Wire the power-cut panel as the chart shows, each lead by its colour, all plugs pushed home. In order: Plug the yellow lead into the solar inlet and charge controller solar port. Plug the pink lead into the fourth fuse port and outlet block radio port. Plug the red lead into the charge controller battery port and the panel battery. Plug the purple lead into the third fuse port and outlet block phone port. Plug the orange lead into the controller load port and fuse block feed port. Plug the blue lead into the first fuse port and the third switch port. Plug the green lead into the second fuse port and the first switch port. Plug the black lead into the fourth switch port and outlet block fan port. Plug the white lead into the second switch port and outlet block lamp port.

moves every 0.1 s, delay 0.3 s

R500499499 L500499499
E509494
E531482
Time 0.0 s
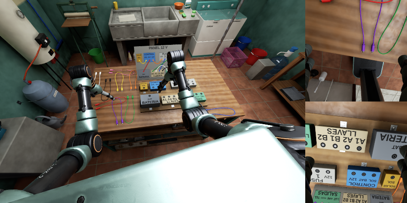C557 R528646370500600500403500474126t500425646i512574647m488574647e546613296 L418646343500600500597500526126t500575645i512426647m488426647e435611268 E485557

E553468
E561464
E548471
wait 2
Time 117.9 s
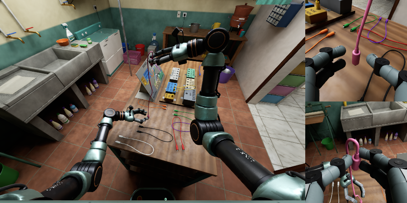C548 R500558361413540529534506594006t500487645i512509646m488511647e550598296 L486660358590537525530490405031t500524645i512476646m488476647e435625264 E500548

hold
L500499499
hold
hold
hold
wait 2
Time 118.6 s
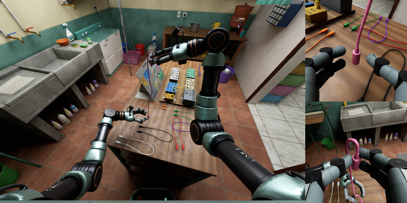C548 R500558361413540529534506594006t500487645i512509646m488511647e550598296 L486660358590537525530490405031t500524645i512476646m488476647e435625264 E500548

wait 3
L506502501m500501500
L512505503500501501500t500496499i500503499m500504499
L510503503t500497500i500503500m500504500
L504500501500500501500t500496500i500504500m500505500
Lt500497501i500504501m500504500
Lt500497501i500504501m500505500
Lt500496500i500505500m500505500
Lt500495500i500506500m500505500
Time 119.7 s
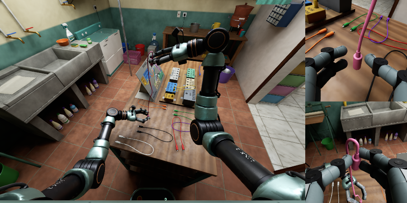C548 R500558361413540529534506594006t500487645i512509646m488511647e550598296 L489662359589538524530490405025t500522645i512479646m488480647e437624266 E500548

Lt500495500i500506500m500505500
Lt500495500i500506500m500505500
Lt500495500i500506500m500505500
Lt500499500i500506500m500501500
Lt500497499i500503499m500503499
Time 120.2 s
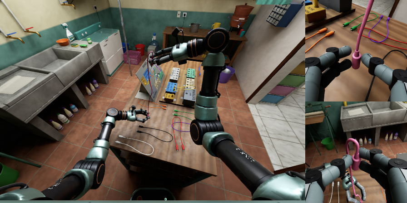C548 R500558361413540529534506594006t500487645i512509646m488511647e550598296 L489662359589538524530490405013t500516645i512486647m488486647e437625266 E500548

Lt500493496i500505497m500506497
Lt500488495i500507496m500508496
Lt500488495m500508496
Li500508497m500508497
hold
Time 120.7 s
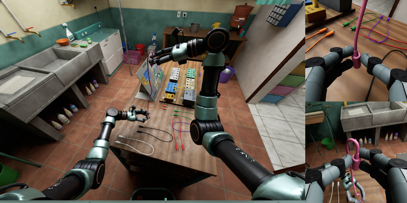C548 R500558361413540529534506594006t500487645i512509646m488511647e550598296 L489662359589538524530490405008t500514646i512489647m488489647e437625266 E500548

hold
R506509506t500516493i500488495m500487495 L497486504t500485493i500512495m500513495
R512520515t500518491i500486494m500485493 L494473511501500500500t500482492i500514494m500515494
R517530523500502500500t500519491 L493460517502501500500t500482491
R520536529501504500500 L494451520503502500500i500514493
